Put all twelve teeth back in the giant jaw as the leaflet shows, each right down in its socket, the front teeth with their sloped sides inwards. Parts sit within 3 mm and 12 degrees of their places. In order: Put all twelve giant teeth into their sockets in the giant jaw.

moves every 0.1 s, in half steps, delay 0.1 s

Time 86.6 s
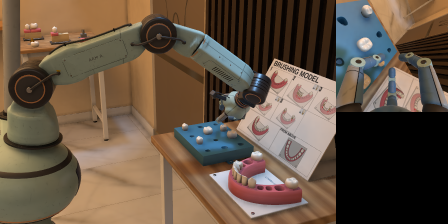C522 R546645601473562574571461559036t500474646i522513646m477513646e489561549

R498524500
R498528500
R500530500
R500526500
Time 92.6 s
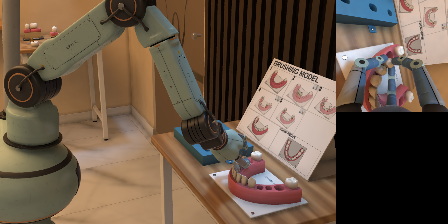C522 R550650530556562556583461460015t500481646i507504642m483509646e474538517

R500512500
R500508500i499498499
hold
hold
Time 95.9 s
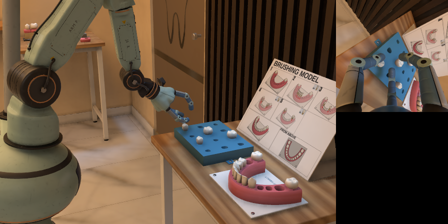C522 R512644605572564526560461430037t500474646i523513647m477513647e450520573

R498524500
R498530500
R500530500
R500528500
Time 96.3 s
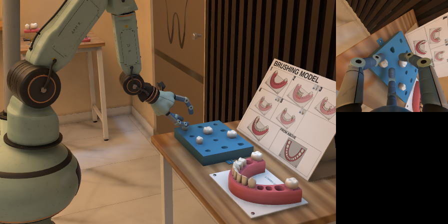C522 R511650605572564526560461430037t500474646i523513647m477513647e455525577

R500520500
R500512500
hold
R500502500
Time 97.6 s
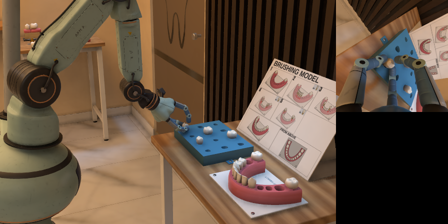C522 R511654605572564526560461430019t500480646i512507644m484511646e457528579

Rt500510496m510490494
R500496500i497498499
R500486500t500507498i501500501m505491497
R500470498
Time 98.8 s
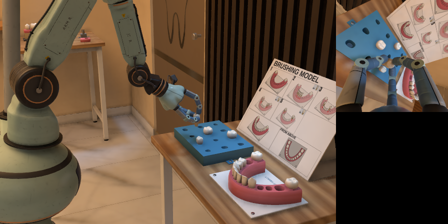C522 R522637580575564514547462420017t500481646i508505642m483510646e449514559

R542500402500516500500t500510496i497498499m510488494
R542500402498516500500
R542500400498518498500
R542500402500518498500
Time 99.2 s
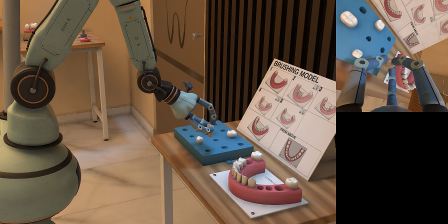C522 R532637558577564504537462415016t500481646i508504642m483510646e453515551

R542500400500518500500
R542500400498518500500
R542500402498516500500
R542500402500516500500m510487493
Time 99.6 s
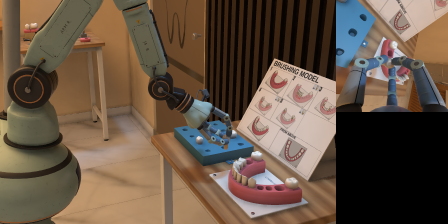C522 R541637535577564495526462411016t500481646i507504642m483510646e458517543

R542502400500518500500
R542500402498518500500
R544500401498518500500
R542504404500516500500
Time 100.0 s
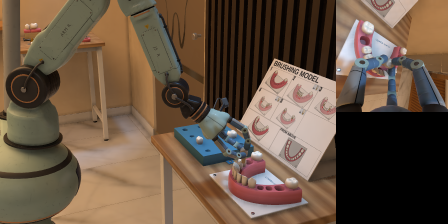C522 R550638513575564485514462409016t500480646i507504642m482510646e462521534

R537516414500516500500
R531528429498514500500
R517532460498508500500
R503526488
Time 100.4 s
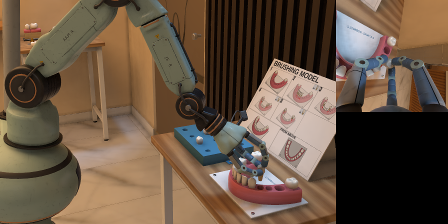C522 R557642498573565478506462408016t500480646i507504642m482510646e467526529

R500514502
R500508502
hold
hold
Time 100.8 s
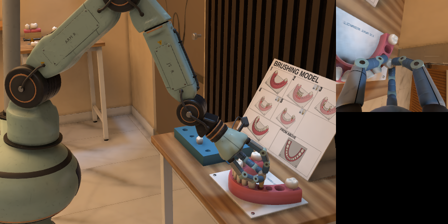C522 R557645498573564478506462408016t500480646i507504642m482510646e470529528

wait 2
R500502502i499499499m510487493
R498504502
R498506502
R498508502
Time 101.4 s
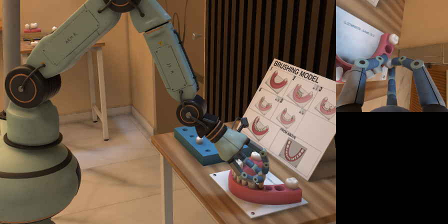C522 R556646498573564478506462408016t500480646i507504642m482509646e470530528

R500510502
R500512502
R500512500
R500510500
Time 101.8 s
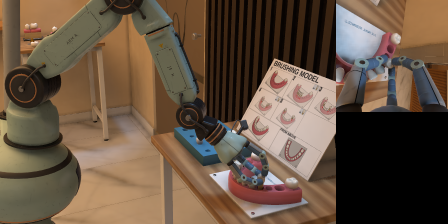C522 R556648498573564478506462408016t500480646i507504642m482509646e471531528

R500510500
R500510500
R500510500
R500512500
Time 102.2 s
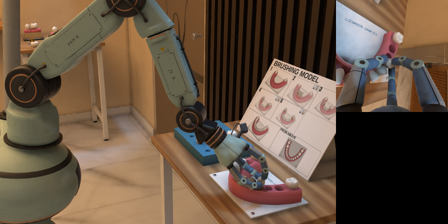C522 R556650498573564478506462408016t500480646i507504642m482509646e473533527

R500512500
R500510500
hold
R498504500
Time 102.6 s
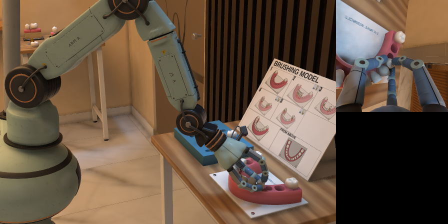C522 R556652498573564478506461408016t500480646i508504642m483509646e474534527

R500504500
hold
Rt500508497i500499500m508492496
Rt500503499m502497499
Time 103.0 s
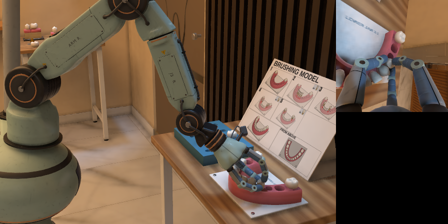C522 R556652498573564478506461408016t500480646i508504642m483510646e474534527

R500500500t500499500i501501500m499500500
R500488500t500496500i503502500m497501500
R500474502t500495500i504503500m495501500
R492452513500496500500t500494500i510506503m495502500
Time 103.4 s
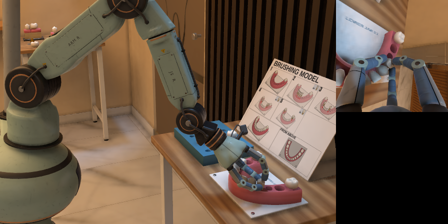C522 R556650499573564478506462408023t500477646i510506642m480511646e472532527

R484442532500490500500t500497500i510506503m497502500
R472456561500484500500i509505503
R462478584500480500500i506503502
R459492592500478500500
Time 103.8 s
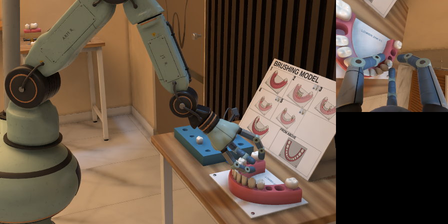C522 R550640511575564485515461409035t500474646i521512646m477513647e464523533

R458498598502476500500i502501501
R458502598502476500500
R458502596500476500500
R456502595500476500500
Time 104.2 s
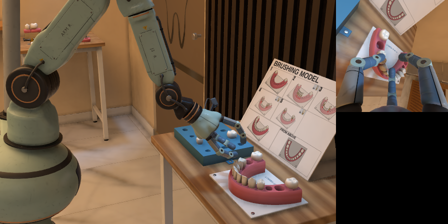C522 R542640530577564497529461412036t500474646i522513646m477513647e461520538

R456500595502476500500
R458500596502478500500
R458500596500478500500
R458502596500476500500
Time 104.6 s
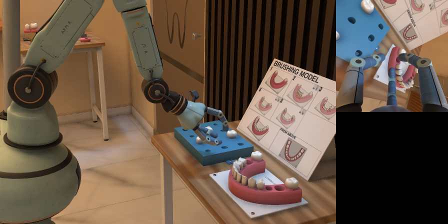C522 R532640554576564512545461420036t500474646i522513646m477513647e457517547

R458502594502476500500
R461506588502478500500
R467512575500482500500
R480516548500486500500
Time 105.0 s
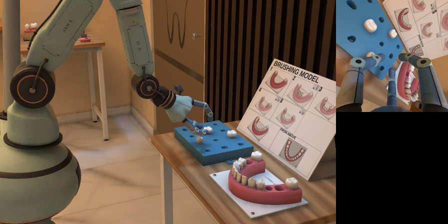C522 R523641573573564523557461428036t500474646i522513646m477513647e455517555

R491518521
R497512506
R500506502502498500500
hold
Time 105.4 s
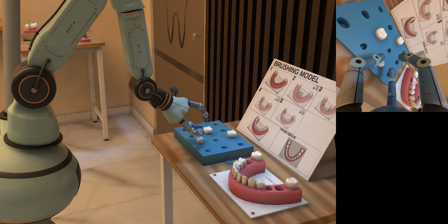C522 R522644576572564526559462429036t500474646i522513646m477513647e457519556

hold
hold
R500508500
R498516498
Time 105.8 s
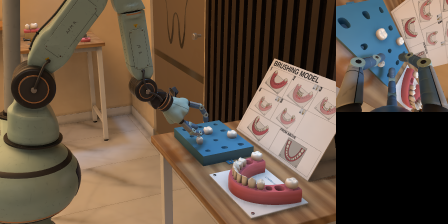C522 R522645576572564527560462429036t500474646i522513646m477513647e458520556

R500524498498498502500
R500530500
R500532500500500500500
R500528500
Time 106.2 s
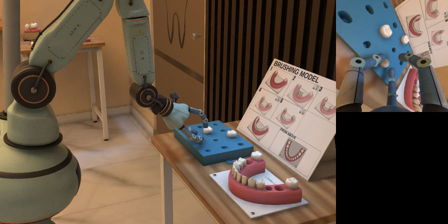C522 R522650576572565527561462430036t500474646i522513646m477513647e462523557

R500520500
R500514500
hold
hold
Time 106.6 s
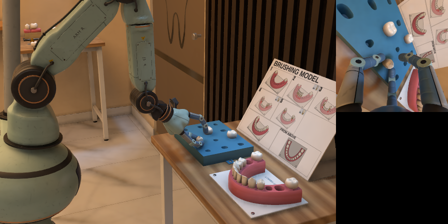C522 R522654576572564527560462430036t500474646i522513646m477513647e466527558

hold
R500502500t500511500i490494500m510494500
hold
Rt500508500i493496500m507496500
Rt500501498i497499498m504497497
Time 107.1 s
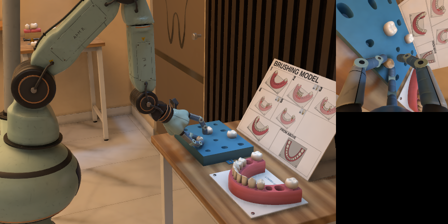C522 R522654576572564527560462430022t500481647i515508647m482511648e466527558

R500500500t500505496i494497495m509493493
Rt500509494i491495493m513490491
Rm510491494
Rt500511496i495497498m510490495
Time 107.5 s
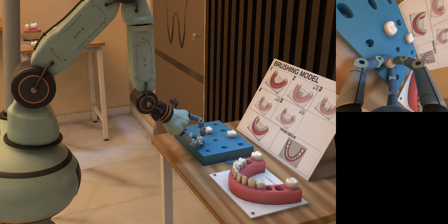C522 R522654576572564527560462430017t500480646i509506642m485511645e466528558

R500498500t500509497i498498499m507491496
R500486500t500507498i500499501m505491497
R500472498i499499500
R500452496500502500500
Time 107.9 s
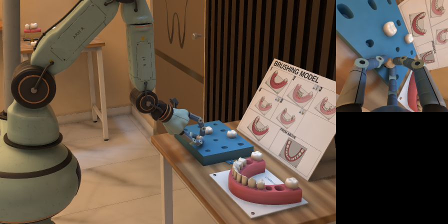C522 R522652576572564527560462430017t500480646i510506643m484511646e464525557

R505438489500506500500m506491496
R518438464500510500500
R534450438500514500500
R544468417500516500500
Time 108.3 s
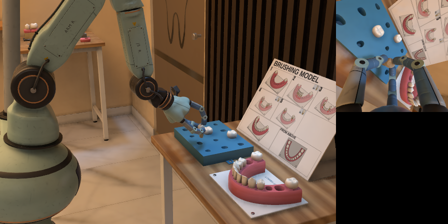C522 R524641572573564524557462427017t500480646i509506643m484511646e455517554

R547488409500516500500t500508497i498498499m506490496
R550498407500516500500i498498498
R550500407498516500500t500509496i497498498m507489495
R548500405498516500500t500510496i497497498m508489495
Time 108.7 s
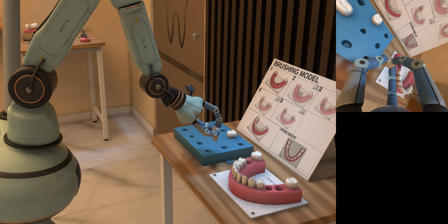C522 R535637550575564514547462421017t500480646i509505643m483510646e456516543

R548500405500516500500t500511495i497497498m510488494
R548500407500516500500
R550500407498516500500m510488493
R550498407498516500500
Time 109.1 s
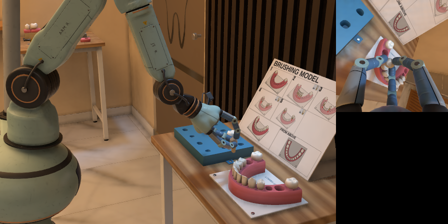C522 R546637529576565505538462416016t500480646i508505643m483510646e460520535

R548500405500516500500
R548500405500516500500
R547504409500516500500
R542516420500514500500
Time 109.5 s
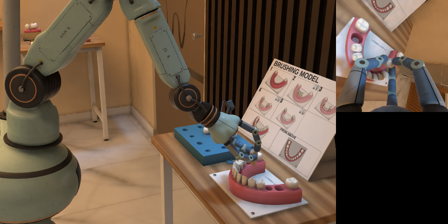C522 R557637508576565496528462412016t500480646i508505643m483510646e465525527

R532528437498512498500
R518530466498508498500m509487493
R505526489
R500516500
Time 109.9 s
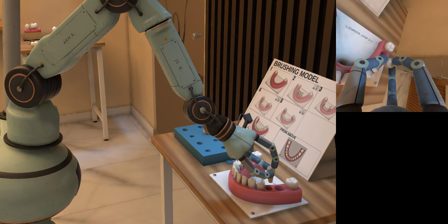C522 R562643497576564491522462410016t500480646i508505643m483510646e470531523

R500508502
hold
hold
hold
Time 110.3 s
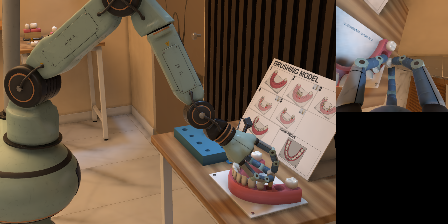C522 R562645497576564491521462410016t500480646i508505643m483509646e471532523

Ri498498499
R498502502500500502500
R498506502
R498510502500500502500
R498510502
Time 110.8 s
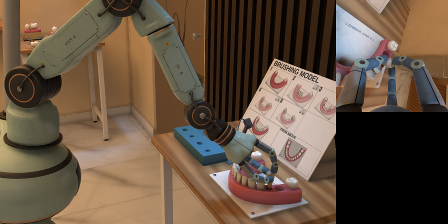C522 R562646497575565491522462410016t500480646i508505643m483509646e471532523

R498510500
R500512500
R500512500
R500510500
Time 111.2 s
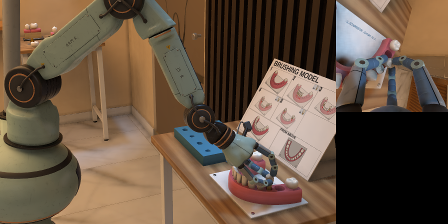C522 R562648497575565491522462410016t500480646i508505643m483509646e472533523

R500510500
R500510500
R500512500
R500512500
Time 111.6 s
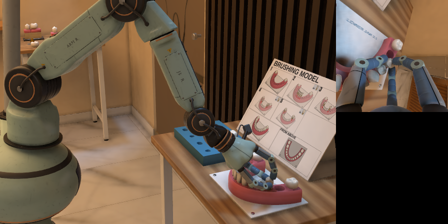C522 R562651497575565491522462410016t500480646i508505643m483509646e474535522

R500510500
R500508500
hold
hold
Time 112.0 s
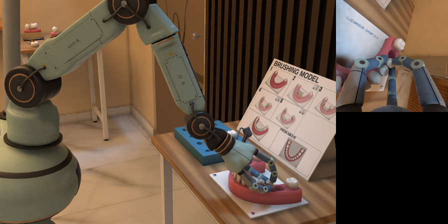C522 R562652497575565491522462410016t500480646i508505643m483510646e474536522

Rt500508496i499498499m508492495
R500498500t500503499i500499500m502497499
R500486500t500499500i501501500m499500500
R500472502t500497500i503502500m497501500
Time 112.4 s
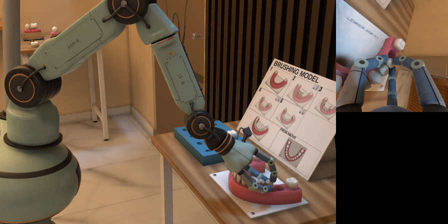C522 R562652498575565491522462410018t500480646i509505643m483510646e474536522

R497454512500506500500t500495500i505503500m496502500
R493446523500512500500t500488500i514508503m490506500
R487458543500516500500t500491500i514508503m492505500
R483480554500518500500t500495500i512507503
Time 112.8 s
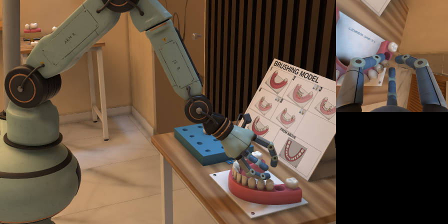C522 R560641503574565485515462409039t500469646i520511645m475515647e468528528

R482492562500518500500i507504501m498501500
R482496564500520500500i504502501
R480498566500522500500
R479500570498522498500
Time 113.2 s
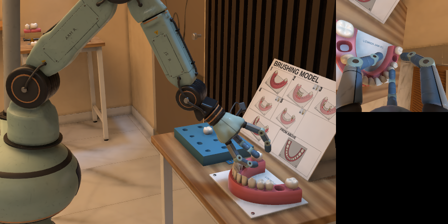C522 R556640516572565474501462408046t500468647i526515646m473516646e466525539

R477502576498524498500
R476502580500526500500
R475500586500528500500
R473500593500530500500
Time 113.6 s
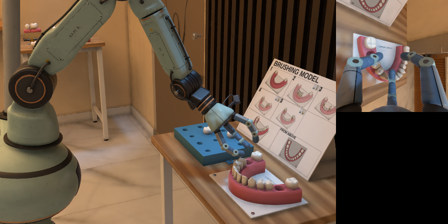C522 R551640534566564461484461409047t500468646i527515647m473516646e465525553

R470502597500530500500
R470502601500532498500
R469500603498534498500
R470500601498532500500
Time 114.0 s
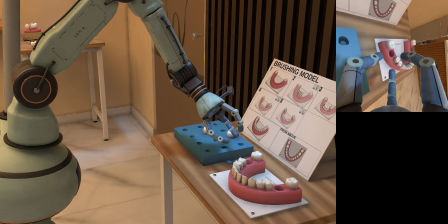C522 R544640556556563446462461416047t500468646i527515647m473516646e464529568

R470502599500532500500
R469502603500534500500
R471500603498532500500
R472502599498530500500
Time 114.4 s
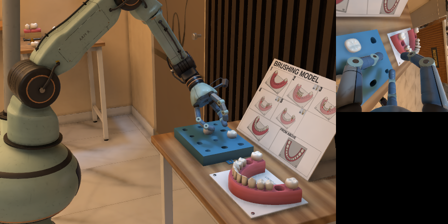C522 R537640578542562434443461428047t500468646i527515647m473516646e463537582

R473506593500530500500
R476510578500526498500
R486516551498518498500
R495518522498508500500
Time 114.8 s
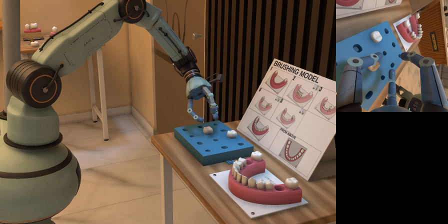C522 R531642594529561427430461440047t500468646i527515647m473516646e464549593

R499512508
R500504502
hold
R500500498500502500500
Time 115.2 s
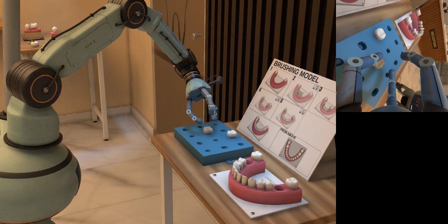C522 R531644595528561426430460441047t500468646i527515647m473516646e464551594

hold
hold
hold
R502508502
R504516502
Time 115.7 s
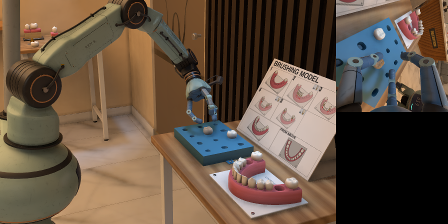C522 R531644595527561426429460441047t500468646i527515647m473516646e465551595

R502526500500502500500
R502530500
R502530500
R500526500
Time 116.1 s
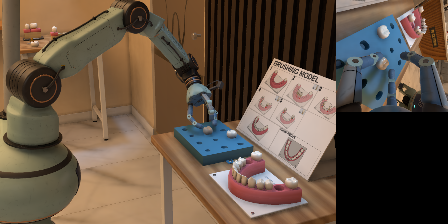C522 R531650595526561426429460442047t500468646i527515647m473516646e466555596

R500520500
R500514500
hold
R500502500
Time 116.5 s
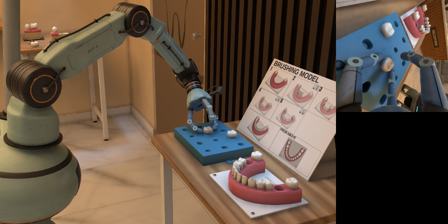C522 R531654595527561426429460442047t500468646i527515647m473516646e467558596

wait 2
Rt500512500i490494500m510494500
R500502500
Rt500512500i490494500m510494500
Rt500501499i497499498m503498498
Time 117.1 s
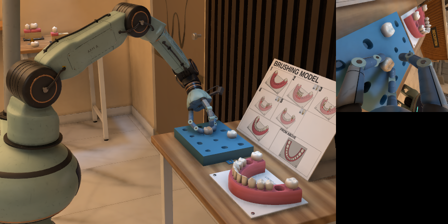C522 R531654595527561426429460442031t500477647i519511647m479513647e467558596

Rt500504497i495497496m508493495
Rt500509495i491495494m512490492
Rt500510495m511491494
Rt500512495i493496497m511490494
